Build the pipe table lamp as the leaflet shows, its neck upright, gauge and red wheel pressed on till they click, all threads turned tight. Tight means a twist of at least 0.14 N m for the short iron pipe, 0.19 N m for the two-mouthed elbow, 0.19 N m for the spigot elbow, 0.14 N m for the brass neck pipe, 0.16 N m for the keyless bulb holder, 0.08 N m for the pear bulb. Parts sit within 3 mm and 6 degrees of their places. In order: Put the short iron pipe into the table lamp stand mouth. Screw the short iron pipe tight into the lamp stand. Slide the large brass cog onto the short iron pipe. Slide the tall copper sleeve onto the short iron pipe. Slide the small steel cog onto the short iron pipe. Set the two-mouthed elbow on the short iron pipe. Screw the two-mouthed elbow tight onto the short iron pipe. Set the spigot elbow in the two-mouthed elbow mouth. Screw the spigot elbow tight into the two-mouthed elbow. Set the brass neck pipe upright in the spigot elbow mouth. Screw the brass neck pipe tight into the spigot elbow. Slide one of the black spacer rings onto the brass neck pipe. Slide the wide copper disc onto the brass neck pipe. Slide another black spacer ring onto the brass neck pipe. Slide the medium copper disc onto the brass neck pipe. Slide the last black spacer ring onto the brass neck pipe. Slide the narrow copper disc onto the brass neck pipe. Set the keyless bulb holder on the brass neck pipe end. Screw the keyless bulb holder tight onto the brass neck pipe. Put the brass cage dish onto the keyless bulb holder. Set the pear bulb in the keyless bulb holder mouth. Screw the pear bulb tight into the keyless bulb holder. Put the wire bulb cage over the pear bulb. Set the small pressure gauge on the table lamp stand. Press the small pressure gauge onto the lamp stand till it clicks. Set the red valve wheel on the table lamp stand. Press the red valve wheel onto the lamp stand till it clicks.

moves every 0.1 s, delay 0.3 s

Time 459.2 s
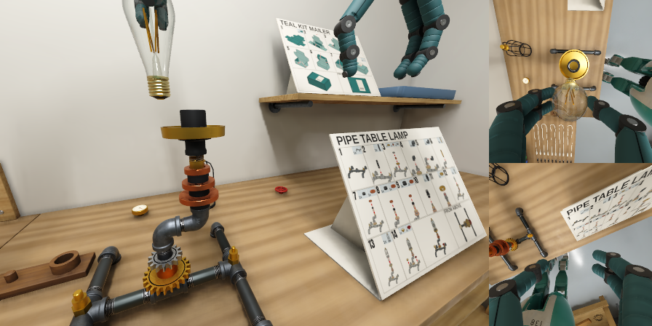C515 R549485324500600500600500502066t500458646i512541647m488541647e602441274 L474470315497600503536504407045t500531646i512469646m488468647e418434271 E496516

hold
L508503504499500499500
L515506507498500499500
L518507508498500499500
L516506507498500499500
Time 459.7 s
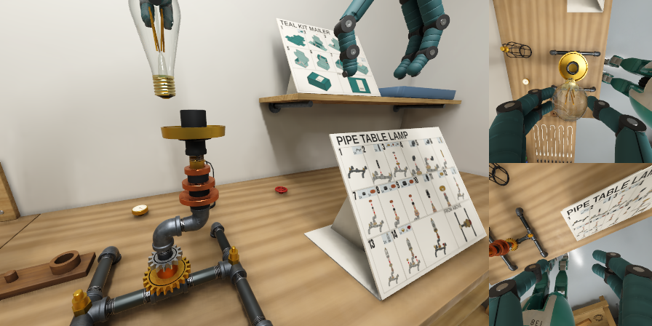C515 R549485324500600500600500502066t500458646i512541647m488541647e602441274 L475470316497600503536504407045t500531646i512469646m488468647e419433271 E496516

L510503504
L503501501
hold
hold
L500503500
